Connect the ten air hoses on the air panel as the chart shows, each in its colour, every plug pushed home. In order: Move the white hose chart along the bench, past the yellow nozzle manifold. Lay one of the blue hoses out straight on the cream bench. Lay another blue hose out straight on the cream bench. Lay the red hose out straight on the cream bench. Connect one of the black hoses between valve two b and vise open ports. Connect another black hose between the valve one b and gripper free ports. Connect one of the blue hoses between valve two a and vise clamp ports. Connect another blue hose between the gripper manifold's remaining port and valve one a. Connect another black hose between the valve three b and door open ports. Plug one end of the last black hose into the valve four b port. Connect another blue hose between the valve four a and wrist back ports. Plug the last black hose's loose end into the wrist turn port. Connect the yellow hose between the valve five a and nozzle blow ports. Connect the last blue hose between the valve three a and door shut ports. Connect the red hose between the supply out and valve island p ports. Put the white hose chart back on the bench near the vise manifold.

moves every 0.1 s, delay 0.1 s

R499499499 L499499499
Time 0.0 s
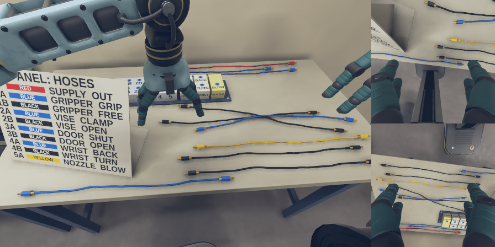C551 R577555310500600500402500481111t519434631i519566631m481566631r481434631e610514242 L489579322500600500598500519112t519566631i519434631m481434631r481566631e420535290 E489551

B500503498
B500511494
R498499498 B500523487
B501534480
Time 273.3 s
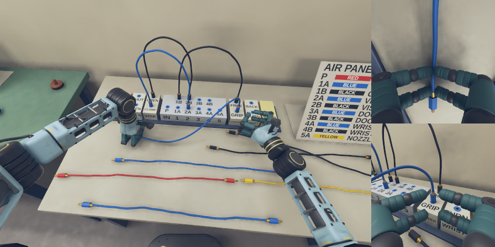C554 R556635357466506594594501534015t519484609i519516609m481515609r481485609e583616231 L448662349499600501475500403000t519508608i519492608m481491609r481510608e407591286 E500554

Lt500497498
Li500505497
hold
hold
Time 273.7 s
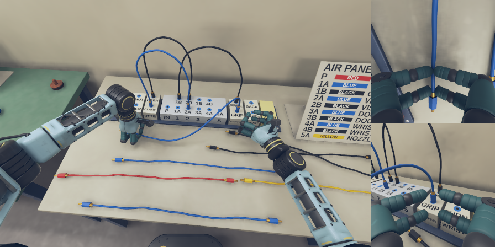C554 R556635357466506594594501534015t519484609i519516609m481515609r481485609e583616231 L448659349499600500475500403000t519508608i519492608m481490609r481510609e406590287 E500554

L500497499500500499500
L500486499501498497500
L499475499502496495500
L500474499505493491500e480492491
L501479500508490487500m500506496
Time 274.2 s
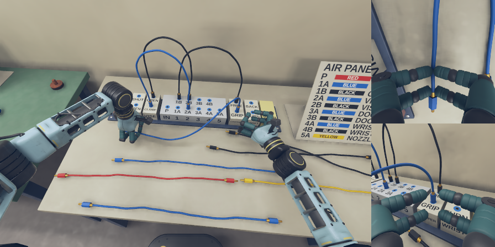C554 R556635357466506594594501534015t519484609i519516609m481515609r481485609e583616231 L448655349503600502477502403000t519508608i519492608m481490609r481510609e404589286 E500554

L504486500510488484500t500496498i500507496m500507496r500493496
L505488500512487483500t500495497i500508495m500508495r500492495
L508487501513486484500t500494496i500509494m500509494r500491494
L510486502514485485500t500494495i500509493m500510493r500490493
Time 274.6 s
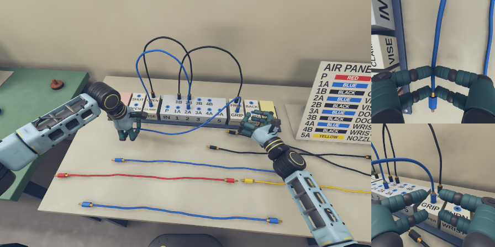C554 R556635357466506594594501534015t519484609i519516609m481515609r481485609e583616231 L450650350518597514492516402000t519508609i519492609m481490609r481510609e397588281 E500554

L512485503515485486500t500493495i500510492m500511492r500489492
L514485503515484487500
R500500499 L516483504515484487500t500494496i500509493m500510493r500490493
L517483504514484488500t500493495i500510492m500511492r500489492
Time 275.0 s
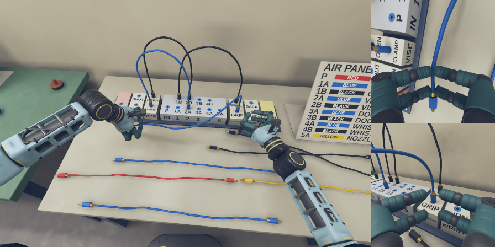C554 R556635358466506594594501534015t519484609i519516609m481515609r481485609e583616231 L454645352528590534512531406000t519507609i519492609m481491609r481509609e391589274 E500554

L518482504514484487500t500494496i500509493m500510493r500490493
L518483504514483487500t500495496i500508494m500509494r500491494
L518483504513483486500t500494496i500509493m500510493r500490493
L519484505513484486500t500493495i500510492m500511492r500489492
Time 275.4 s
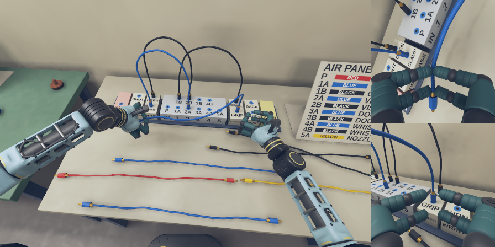C554 R556635358466506594594501534015t519484609i519516609m481515609r481485609e583616231 L459640354532579552534542416000t519508609i519492609m481491609r481510609e390591269 E500554

L519485505513484485500t500494496i500509494m500510493r500491493
L519485505512485484500t500494495i500510492m500511492r500490492
L518486505512485483500t500493495r500489492
L518486505511487482500
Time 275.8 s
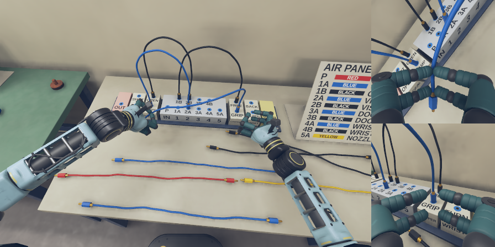C554 R556635358466506594594501534015t519484609i519516609m481515609r481485609e583616231 L465634356534565568555544429000t519507609i519492609m481491609r481509609e393597265 E500554

L519487505511488481500
L519487505511489480500
L518488506510490479500
L517489506510492478500
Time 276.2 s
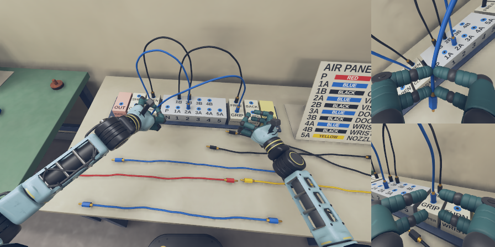C554 R556635358466506594594501534015t519484609i519516609m481515609r481485609e583616231 L472630358537549579573537443000t519507609i519492609m481491609r481509609e398605260 E500554

L516491507510494478500
L516492507510496478500
L515494508509498477500
L514495509509499477500
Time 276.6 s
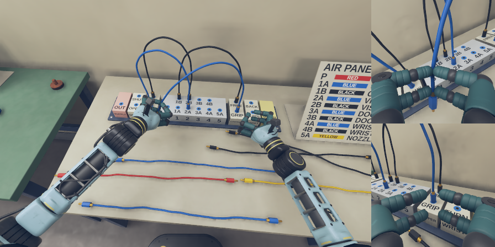C554 R556635358466506594594501534015t519484609i519516609m481515609r481485609e583616232 L477626361541532585584523451000t519507609i519492609m481491609r481509609e407612254 E500554

L513497510509501476500
L512498511509502477500
L512501515508503479500
L514503520507503482500
